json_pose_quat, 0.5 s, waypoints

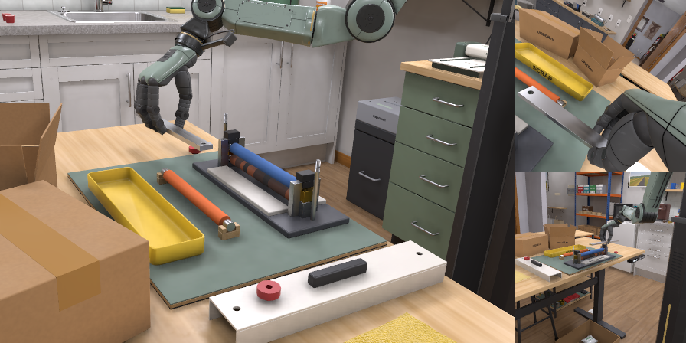R 680 -55 86, -5 12 -99, 90 44 0, 22, tips 19 33 149, 27 75 150, 6 75 150, -16 73 146. Base. Camera 714 1079 421, -19 -91 -36, -98 18 5
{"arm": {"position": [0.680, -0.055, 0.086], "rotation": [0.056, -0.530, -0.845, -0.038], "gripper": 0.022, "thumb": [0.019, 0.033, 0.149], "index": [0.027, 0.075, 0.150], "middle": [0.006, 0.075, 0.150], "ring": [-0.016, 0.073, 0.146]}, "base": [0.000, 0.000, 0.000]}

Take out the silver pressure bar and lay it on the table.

{"arm": {"position": [0.707, -0.086, 0.036], "rotation": [0.055, -0.530, -0.845, -0.041], "gripper": 0.008, "thumb": [0.019, 0.057, 0.141], "index": [0.027, 0.061, 0.146], "middle": [0.005, 0.070, 0.148], "ring": [-0.015, 0.069, 0.144]}}
